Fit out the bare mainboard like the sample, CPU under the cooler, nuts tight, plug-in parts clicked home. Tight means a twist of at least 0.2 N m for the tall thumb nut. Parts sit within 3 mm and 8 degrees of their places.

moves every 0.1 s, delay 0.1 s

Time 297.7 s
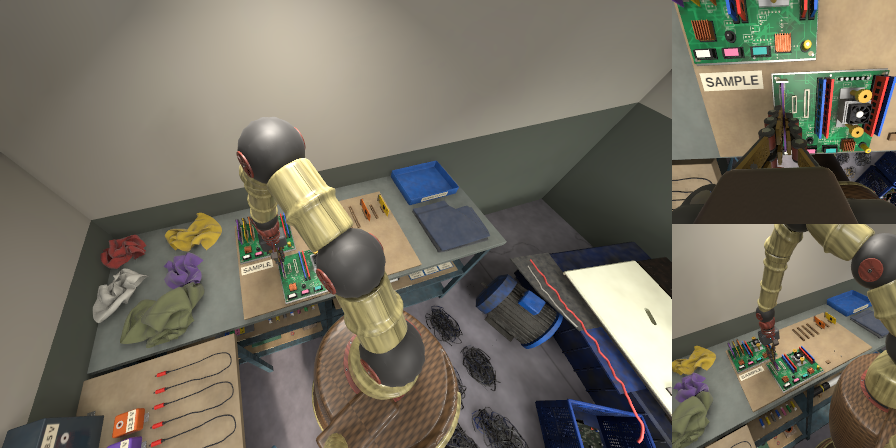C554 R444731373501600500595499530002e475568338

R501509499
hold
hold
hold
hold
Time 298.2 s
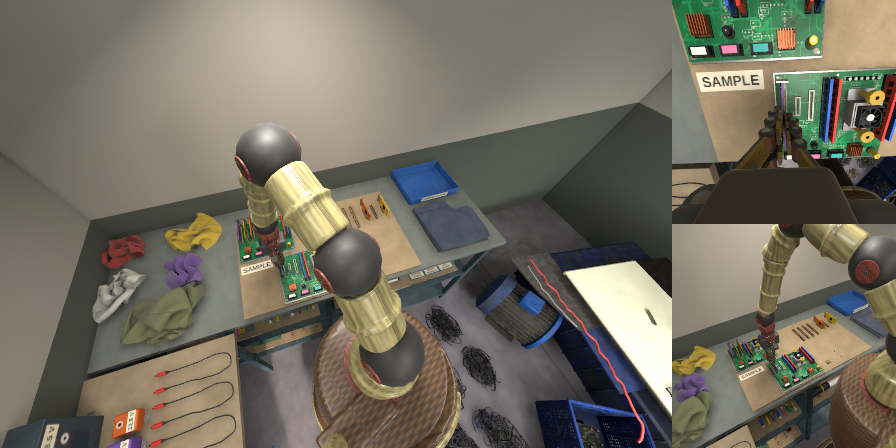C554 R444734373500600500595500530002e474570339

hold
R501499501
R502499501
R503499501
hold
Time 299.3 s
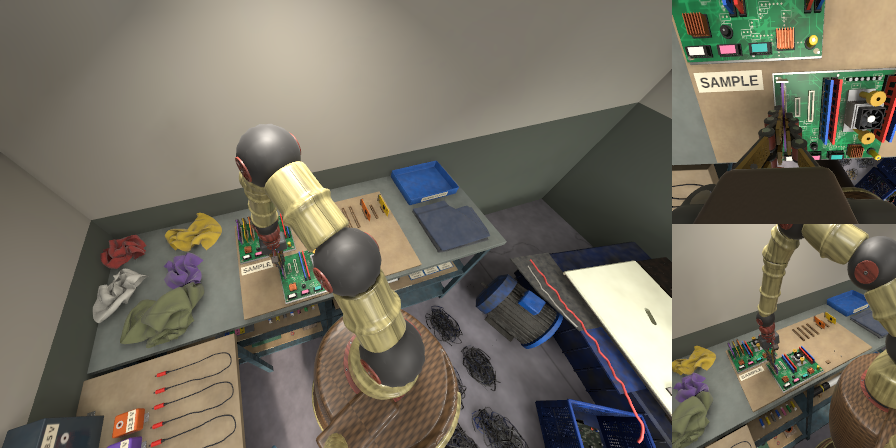C554 R444735373500600500595500530002e473571339

R502505500
R502507499
R501511499
R501516499
R502519500
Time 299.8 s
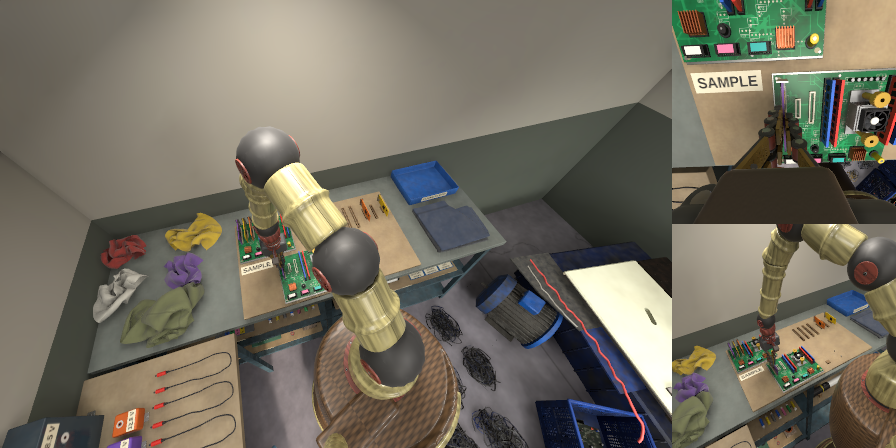C553 R443737374500600500595500530002e471573342

R502522500
hold
R502518499
hold
hold
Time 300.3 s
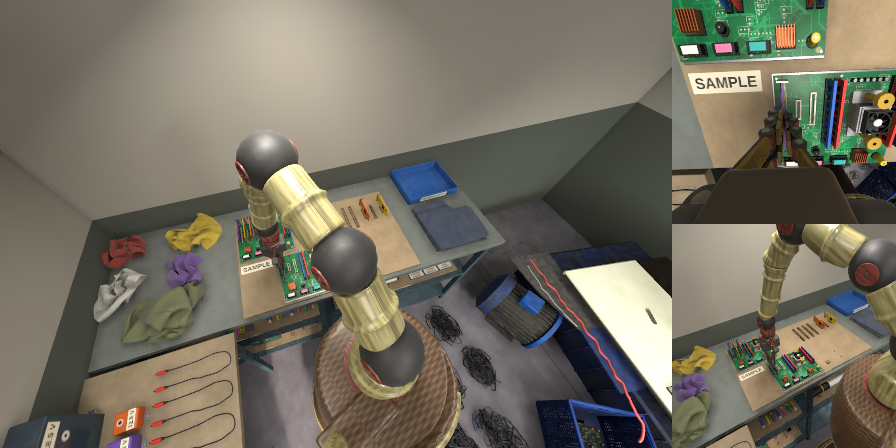C553 R442739376500600500595500530002e470575344

R502511499
R501504500
R501500500
R501497500
hold
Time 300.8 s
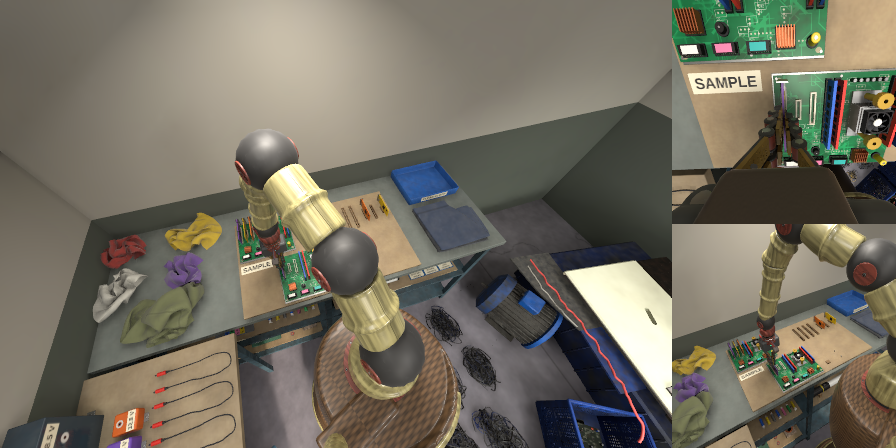C553 R444738374501600500595499530002e472574341

hold
R501497500500500501510
R501497500500500501507
hold
hold
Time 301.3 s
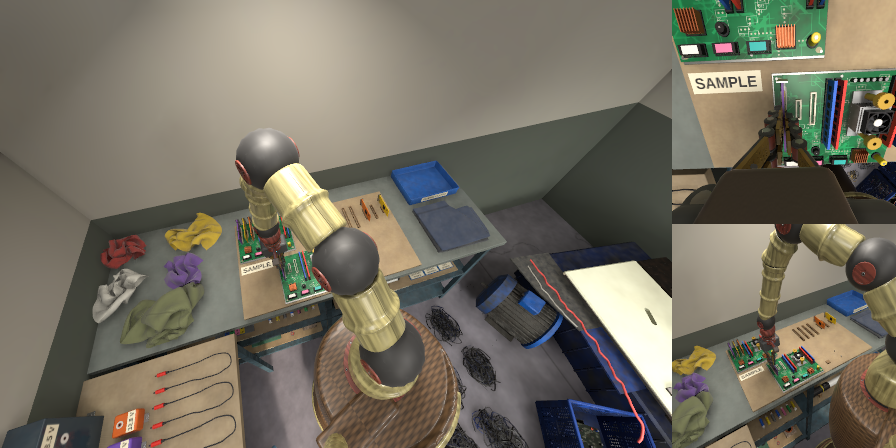C554 R444738373500600500595500530004e472573340

R502498499
hold
R502497500
R502488500
R504479502500500500506
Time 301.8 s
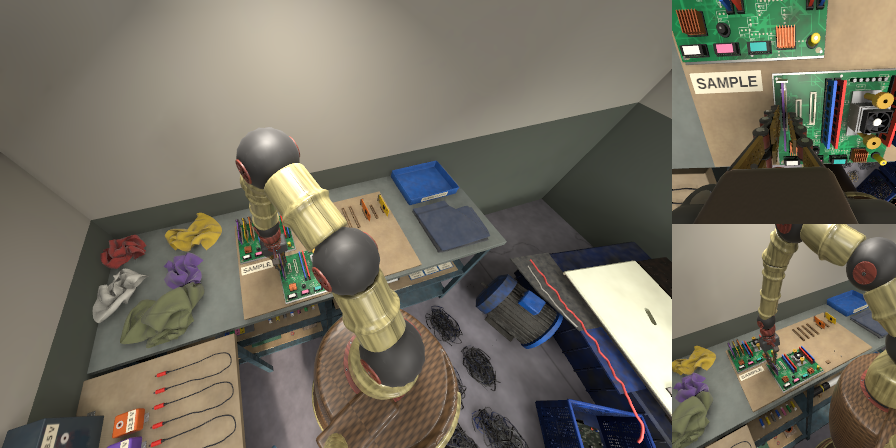C554 R444738373500600500595500530013e473573340

R516476511
R531480521
R542487530
R547493533
R548497535
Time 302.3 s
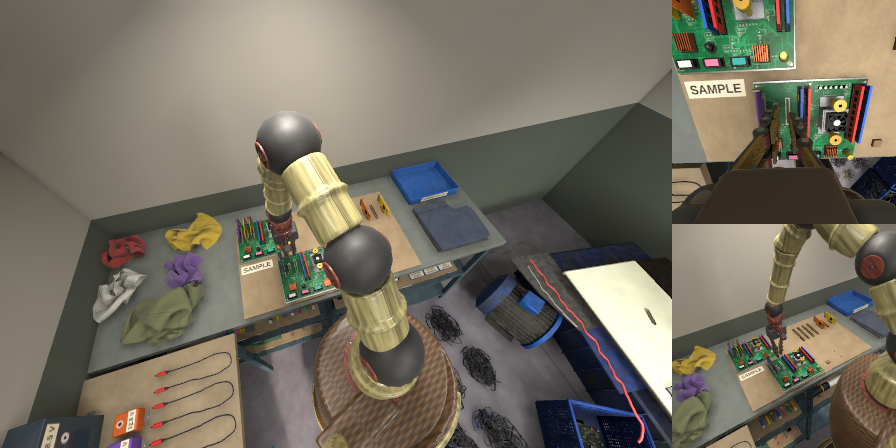C554 R457729383499600500595501530013e483566342

R547498534
R547499534
R548499534
R548499534
R547499534
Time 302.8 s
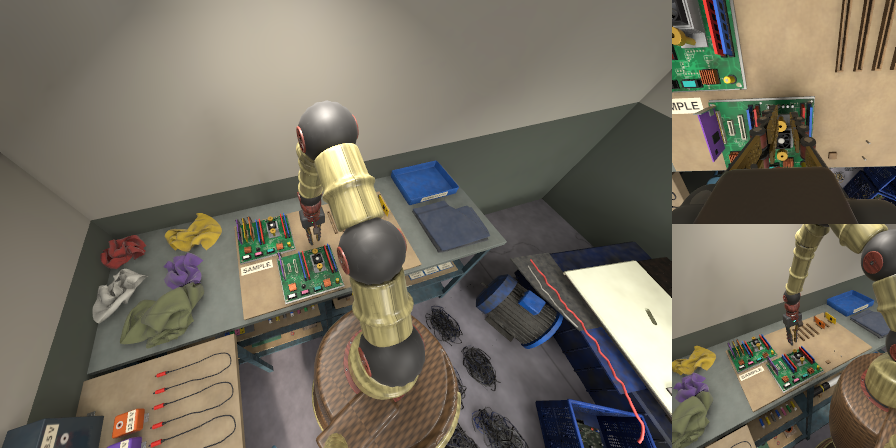C554 R481728401499600500595501530019e499567351

R547499533
R547498534
R547498533
R547499533
R546499533
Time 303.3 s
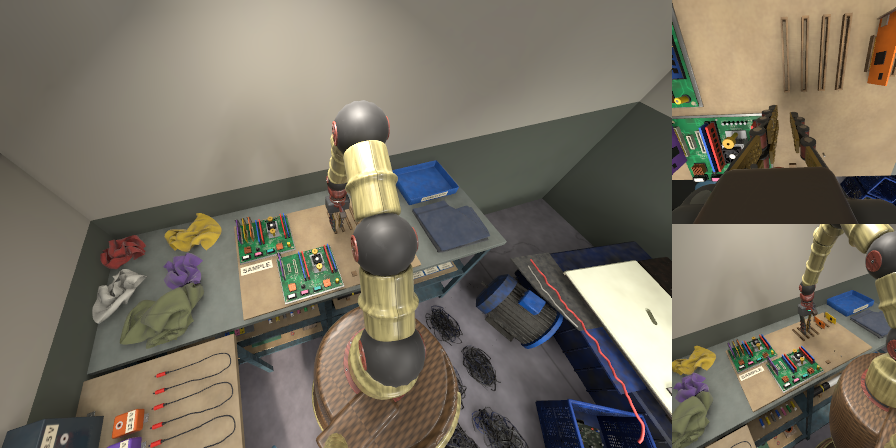C554 R505729419499600499595501530019e514572360

R546499533
R546498533
R547498534
R547498533
R546498533
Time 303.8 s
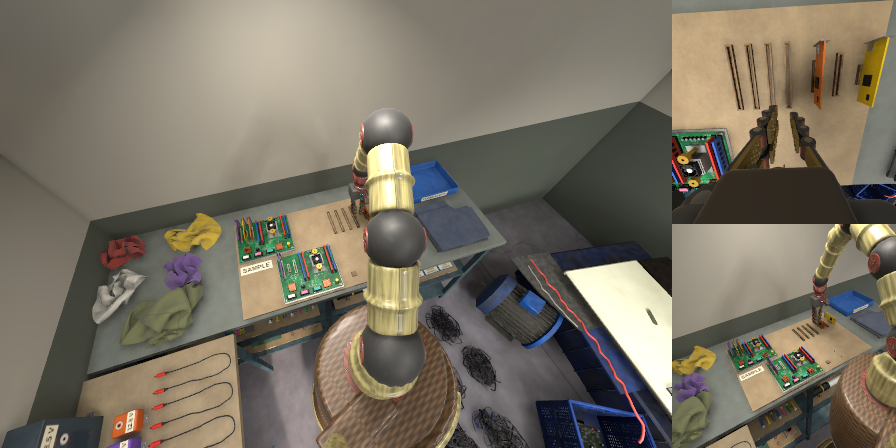C554 R529729437499600499595501530019e528579367

R546498533
R545498532
R541499528
R536500525
R530502521
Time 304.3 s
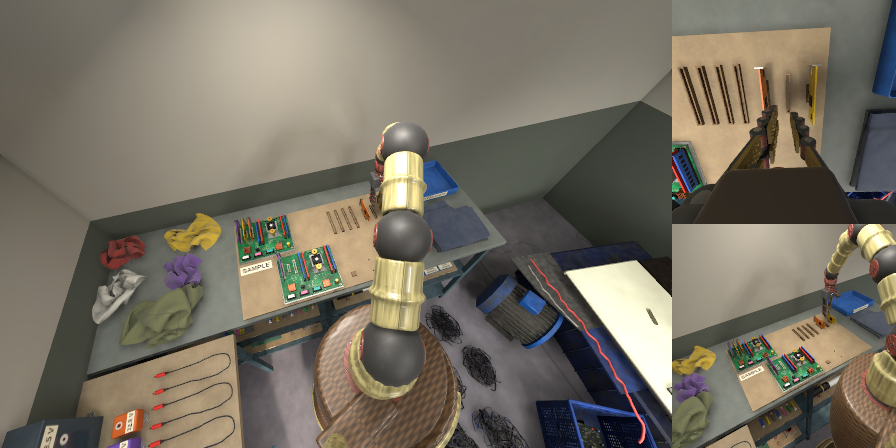C554 R552729453499600499595501530019e541591373

R526503518
R519506513
R513507508
R506505503
hold
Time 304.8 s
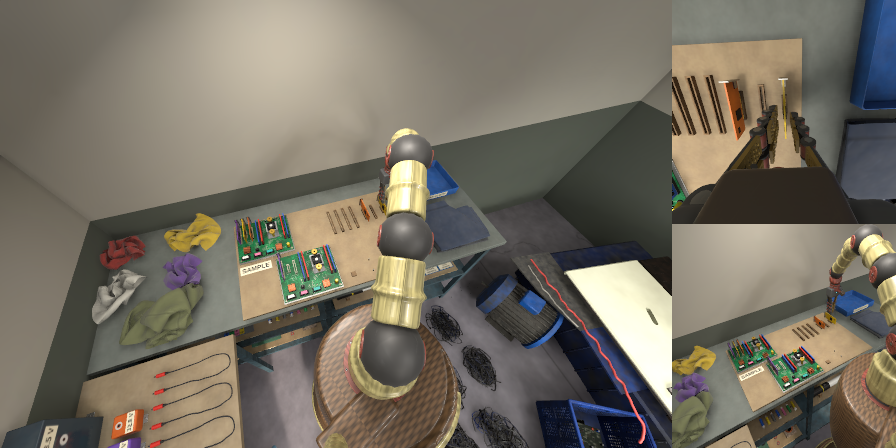C554 R563733461499600499595501530019e547602376

hold
hold
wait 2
R499498498
R499497497
R499497497
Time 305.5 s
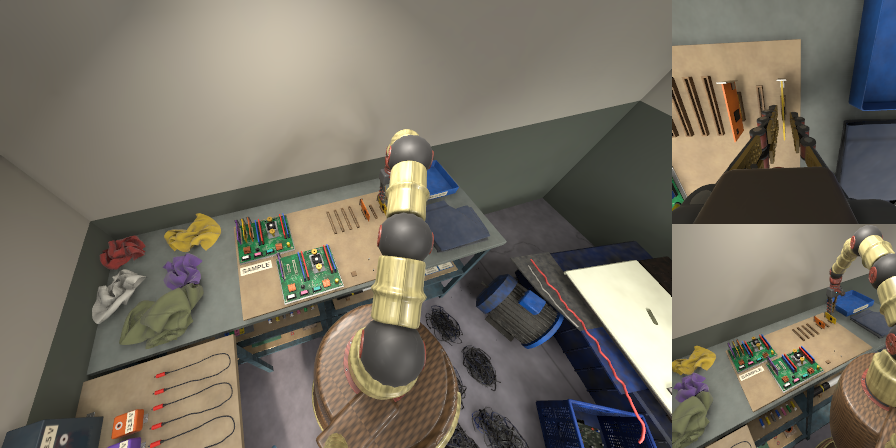C554 R563733461500600500595500530019e547602376

hold
hold
R499505499
R499511499
R499514498
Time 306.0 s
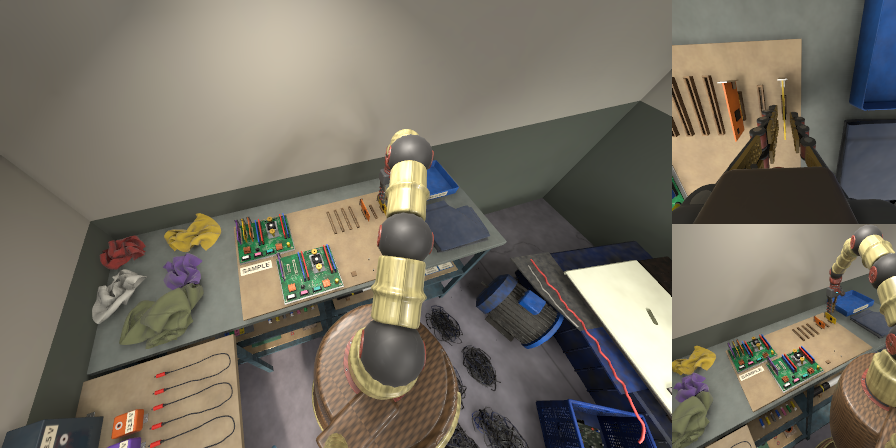C554 R562734461500600500595500530019e547604377

R500513498500500500500
R500511498
R500509498
R500504499
hold
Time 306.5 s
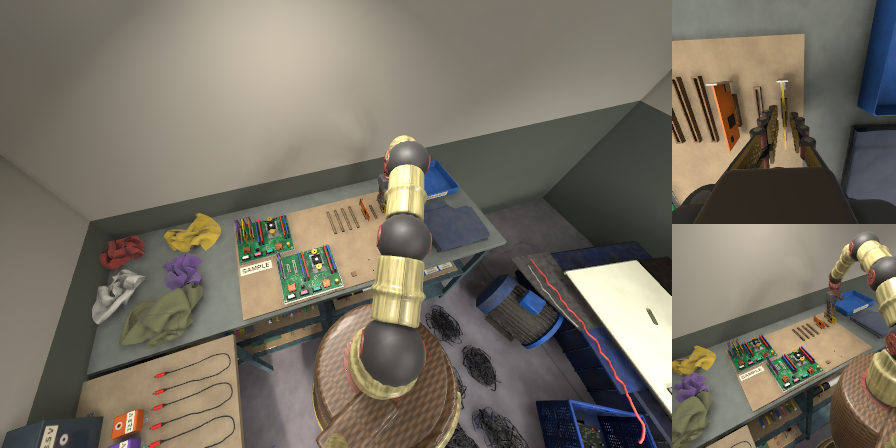C554 R562741461500600499595501530019e548608378

hold
R499498498500500500481
hold
R500498498
hold
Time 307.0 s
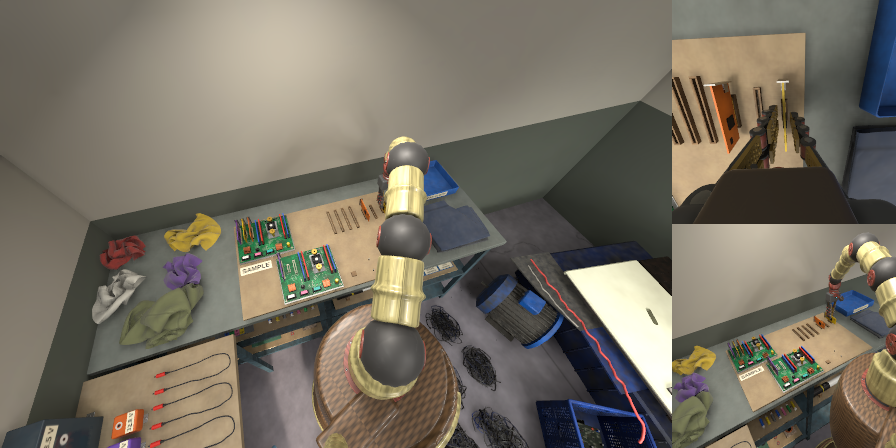C554 R562742461500600499595501530019e547608378

hold
hold
hold
hold
hold
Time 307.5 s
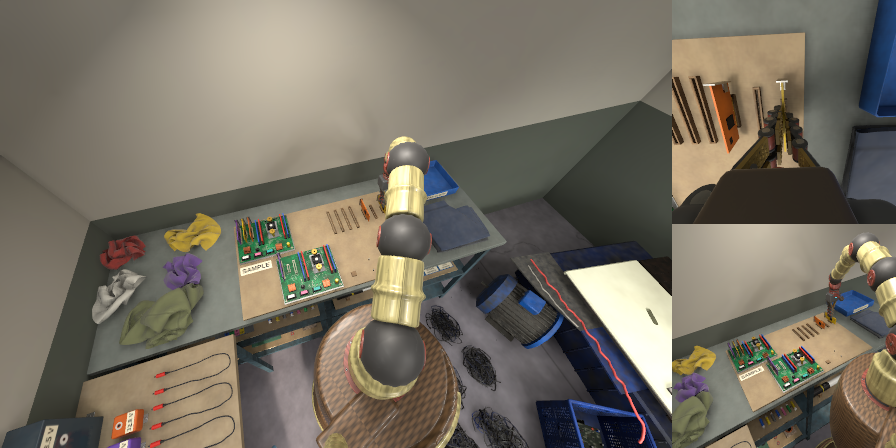C554 R562742461500600499595501530003e548608378

hold
hold
hold
hold
hold
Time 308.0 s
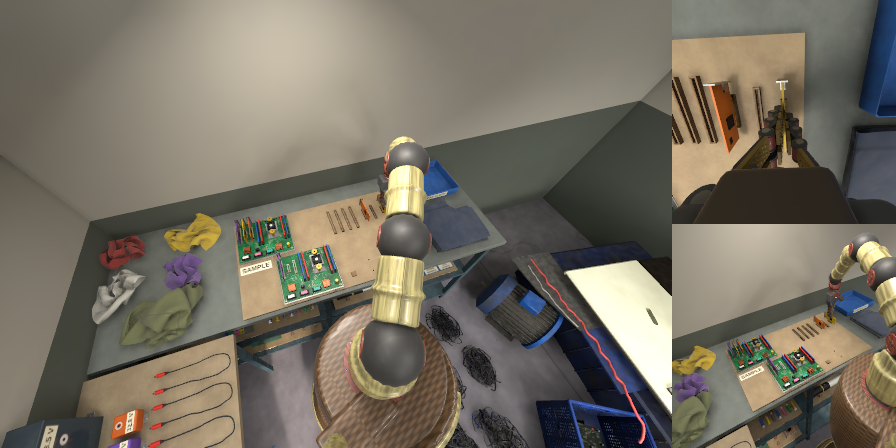C554 R562742461500600499595501530002e548608378

R500491499
R499483498
R497472497
R492466492
R481463484
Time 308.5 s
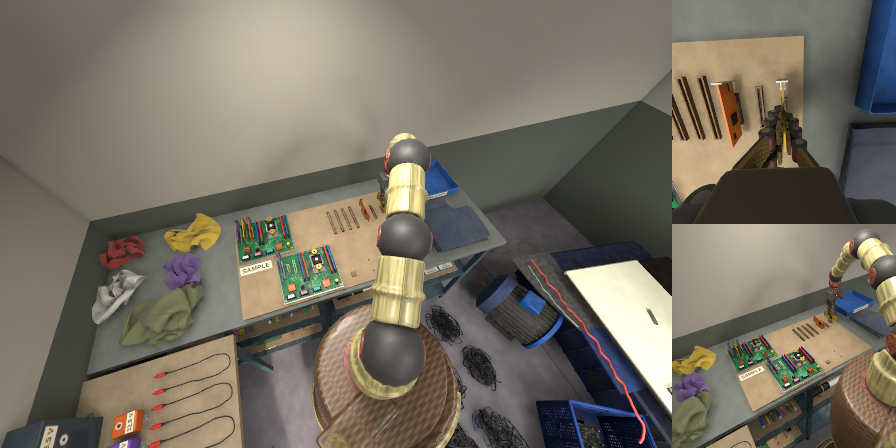C554 R562736461500600500595501530002e547604377

R469466475
R460476468
R455486464
R454494462
R454496463
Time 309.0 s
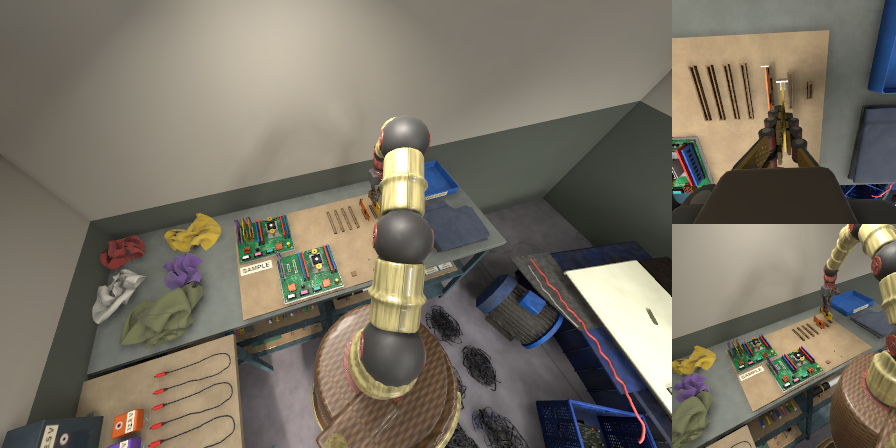C554 R546723449500600500595500530002e538584369

R454497463
R453497463
R453497462
R453497462
R453497463
